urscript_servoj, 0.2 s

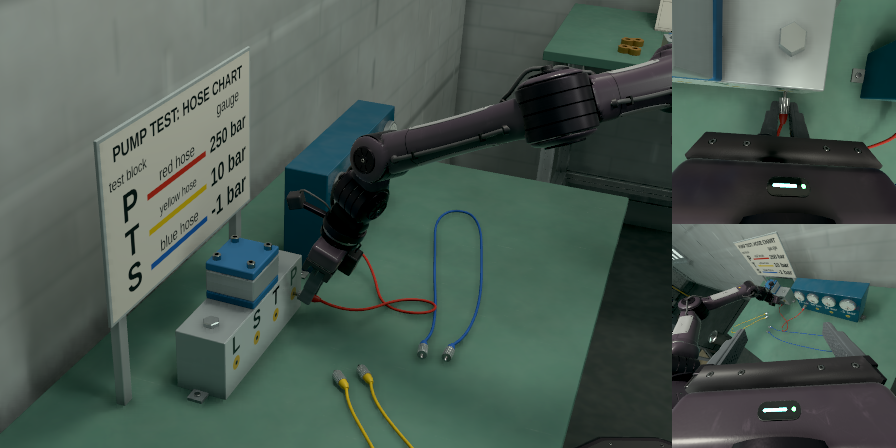R joints 84 62 -24 141 -73 19 -29, 361 -59 513, 44 75 -50, 66 -64 -38, 110. L joints 91 63 -121 75 -40 -1 -67, 582 481 55, 38 5 -93, 14 -99 0, 14. Torso joints 760. Base. Camera -76 1661 887, 41 -79 -46, -88 -48 4
servoj([1.4593, 1.0815, -0.4241, 2.4610, -1.2686, 0.3378, -0.5032]) # right
rq_move(0) # right
servoj([1.5943, 1.1037, -2.1160, 1.3056, -0.7008, -0.0099, -1.1736]) # left
rq_move(222) # left
set_torso([0.760])
set_base([0.000, 0.000, 0.0000])

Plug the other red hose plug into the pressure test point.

servoj([1.4585, 1.0801, -0.4276, 2.4580, -1.2687, 0.3353, -0.5069]) # right
servoj([1.5841, 1.0764, -2.1118, 1.2679, -0.6982, 0.0046, -1.1739]) # left
rq_move(255) # left
set_base([0.000, 0.000, -0.0001])
